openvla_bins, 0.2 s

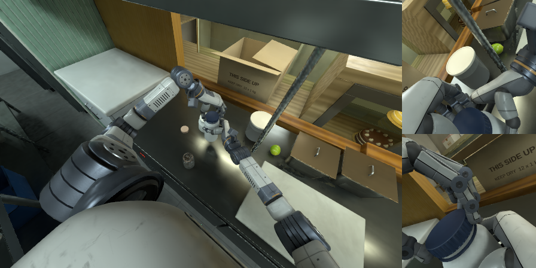R 35 -49 644, -82 -23 52, 50 -72 49, 47, tips 15 16 123, 21 77 124, 5 80 125, -11 85 121, -27 89 109. L 50 -73 584, 3 59 81, -98 17 -9, 51, tips 16 -14 124, 22 -78 125, 4 -81 125, -12 -75 122, -27 -76 109. Head 37 54. Camera 650, 0 -58 -81

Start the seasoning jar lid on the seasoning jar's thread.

128 128 128 128 128 128 86 128 128 128 128 128 128 128 128 128 128 128 128 128 128 128 126 128 129 129 177 201 94 128 128 128 128 128 128 128 128 128 128 128 128 128 128 128 128 128
